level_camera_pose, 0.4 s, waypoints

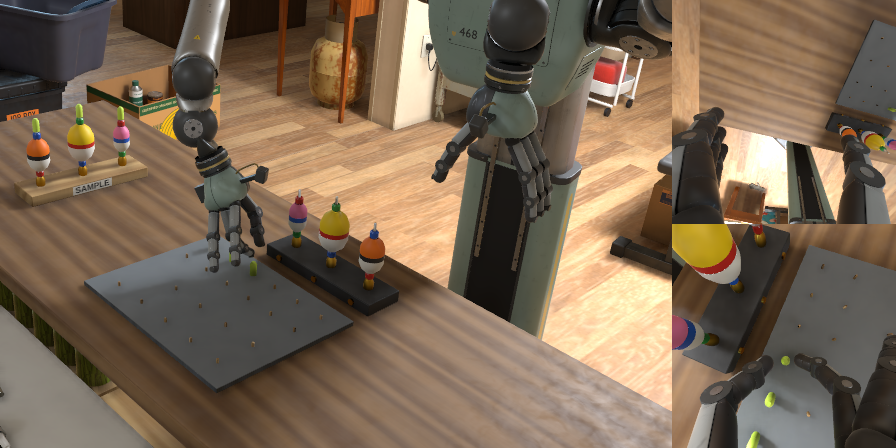R -88 772 1372, 47 87 -17, -34 0 -94, 23, tips 0 -21 145, 23 103 129, 0 19 147, -23 102 129. L 249 498 1085, 0 100 0, -82 0 57, 126, tips 0 76 145, 23 -74 147, 0 -74 147, -23 -74 147. Base. Camera 844, 4 46 88, 100 -8 0
R478693593547587483466500406023t500500500i500500500m500500500r500500500 L562624521500600500418500557126t500500500i500500500m500500500r500500500 B500500500

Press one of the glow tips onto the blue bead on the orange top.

R478703593547587483466500406023t500499500r500499500
